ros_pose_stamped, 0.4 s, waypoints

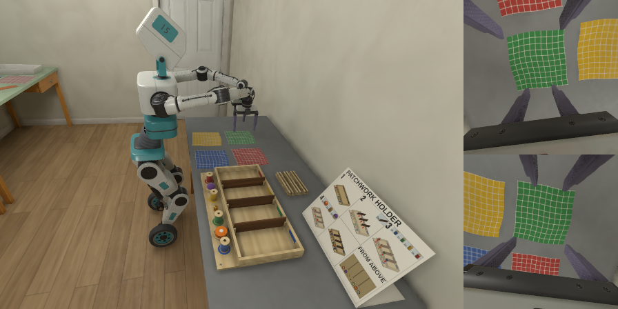R 578 -102 94, 0 0 -100, 100 -10 0, 128. L 593 46 93, 0 0 -100, -100 10 0, 58. Base. Camera 6 -1448 803, 29 79 -53, 95 -30 7
right_pose: {position: {x: 0.5784, y: -0.1023, z: 0.0937}, orientation: {x: 0.741, y: 0.672, z: 0.001, w: 0.001}}
right_gripper: {position: 0.1280}
left_pose: {position: {x: 0.5929, y: 0.0463, z: 0.0932}, orientation: {x: 0.673, y: -0.740, z: -0.001, w: 0.002}}
left_gripper: {position: 0.0576}
base: {forward: 0.0000, left: 0.0000, turn_left: 0.000}

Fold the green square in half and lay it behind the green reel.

right_pose: {position: {x: 0.5771, y: -0.1021, z: 0.0514}, orientation: {x: 0.741, y: 0.672, z: 0.001, w: 0.002}}
right_gripper: {position: 0.0880}
left_pose: {position: {x: 0.5916, y: 0.0473, z: 0.0512}, orientation: {x: 0.673, y: -0.740, z: -0.001, w: 0.002}}
left_gripper: {position: 0.0456}
base: {forward: -0.0001, left: 0.0000, turn_left: 0.000}
